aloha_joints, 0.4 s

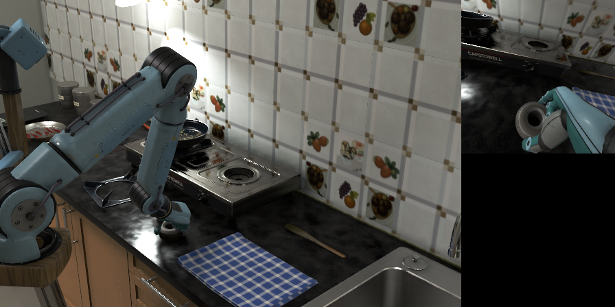R joints -41 57 23 129 8 -48 12, 420 433 29, -25 36 -90, 82 57 0, 49, tips 15 2 125, 15 88 126, 6 44 65, -10 40 58, -21 40 53. Torso joints 728. Camera 714 -1060 925, -7 91 -40, 100 8 0
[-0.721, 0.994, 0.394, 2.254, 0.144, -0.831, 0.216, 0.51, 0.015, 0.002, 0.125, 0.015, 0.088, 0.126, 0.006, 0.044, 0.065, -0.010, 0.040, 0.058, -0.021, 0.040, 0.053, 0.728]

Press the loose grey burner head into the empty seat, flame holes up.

[-0.709, 0.847, 0.421, 2.292, 0.193, -0.729, 0.217, 0.35, 0.016, 0.020, 0.125, 0.016, 0.070, 0.125, 0.006, 0.045, 0.063, -0.010, 0.042, 0.057, -0.021, 0.041, 0.051, 0.728]
